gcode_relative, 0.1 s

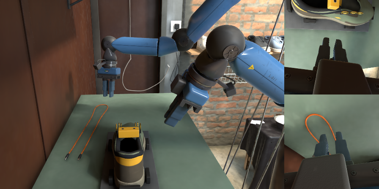R 630 -323 71, 7 16 -99, -91 41 0, 18. L 471 176 174, 38 -32 -87, -20 -94 26, 12. Base. Camera 622 698 431, -13 -93 -34, -99 14 0

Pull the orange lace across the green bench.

T1 G91 G1 X0.1 Y0.0 Z-6.0
T2 G91 G1 X0.3 Y0.0 Z-6.0
